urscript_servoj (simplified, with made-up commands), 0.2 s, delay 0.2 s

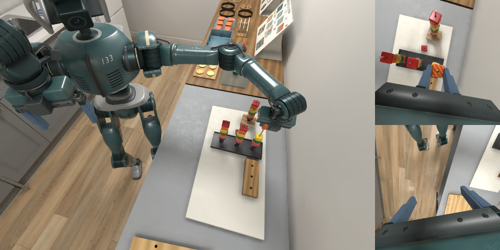R joints 140 7 -108 72 -41 98 -120, 416 -2 1292, 0 0 -100, 0 100 0, 110. L joints 108 69 -104 60 -100 113 140, 394 618 1085, -33 17 -93, 45 89 0, 28. Torso joints 438. Base. Camera 742 250 1659, -57 9 -81, 18 98 -1
right: servoj([2.4352, 0.1305, -1.8874, 1.2543, -0.7119, 1.7036, -2.1015])
right: rq_move(0)
left: servoj([1.8814, 1.2080, -1.8156, 1.0447, -1.7424, 1.9693, 2.4439])
left: rq_move(191)
set_torso([0.438])
set_base([0.000, 0.000, 0.0000])

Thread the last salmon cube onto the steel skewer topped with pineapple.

left: servoj([1.8320, 1.2230, -1.8184, 1.0661, -1.7286, 1.9205, 2.4643])
left: rq_move(199)
set_base([0.000, 0.000, 0.0002])
